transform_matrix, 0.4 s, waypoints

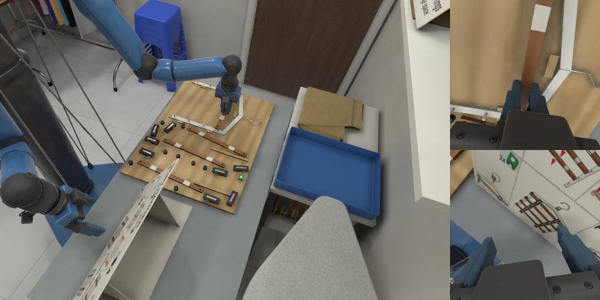R 366 -276 136, 33 29 -90, 75 -66 6, 94. L 544 360 60, -1 0 -100, 100 0 -1, 15. Base. Camera 770 -510 920, -14 60 -78, 94 33 8
right matrix: 0.576 0.750 0.326 0.366 0.695 -0.659 0.289 -0.276 0.432 0.060 -0.900 0.136; gripper: 0.094
left matrix: -0.003 1.000 -0.010 0.544 1.000 0.003 -0.002 0.360 -0.001 -0.010 -1.000 0.060; gripper: 0.015
base: 0.000 0.000 0.000

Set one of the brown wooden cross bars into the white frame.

right matrix: 0.576 0.750 0.326 0.365 0.695 -0.659 0.289 -0.276 0.432 0.060 -0.900 0.136
left matrix: 0.000 1.000 -0.005 0.545 1.000 0.000 0.001 0.367 0.001 -0.005 -1.000 0.051; gripper: 0.000
